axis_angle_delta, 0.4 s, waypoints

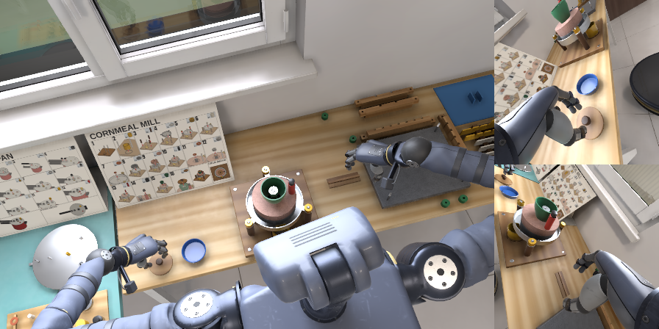R 420 -256 215, 1 0 -100, 76 66 0, 63, tips 15 8 125, 24 86 125, 6 85 125, -10 40 66, -22 39 60. L 357 405 66, 0 0 -100, -52 86 0, 33, tips 15 -23 124, 24 -71 125, 7 -71 125, -10 -40 66, -22 -39 59. Base. Camera -73 90 1307, 48 -2 -88, -21 -97 -9

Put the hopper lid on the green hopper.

right position: 0.0 -0.4 -0.3; rotation: -0.85 0.52 -0.08 0.2; gripper: 6.3; thumb: 0.0 0.0 0.0; index: 0.0 0.0 0.0; middle: 0.0 0.0 0.0; ring: 0.0 0.0 0.0; little: 0.0 0.0 0.0
left position: 0.1 0.0 -0.1; gripper: 3.3; thumb: 0.0 0.0 0.0; index: 0.0 0.0 0.0; middle: 0.0 0.0 0.0; ring: 0.0 0.0 0.0; little: 0.0 0.0 0.0
base: 0.0 0.0 0.0
